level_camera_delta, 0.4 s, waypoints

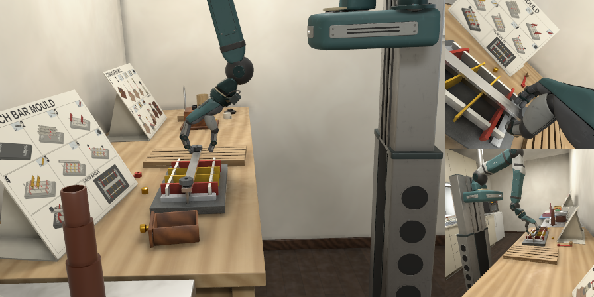R -75 326 1232, 0 100 0, -100 0 8, 39, tips 17 21 124, 24 74 125, 7 75 125. Base. Camera 412, -1 26 97, 100 5 0

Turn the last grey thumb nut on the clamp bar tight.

R497500526499501500501t499499500i499499500m499498500 B500500500
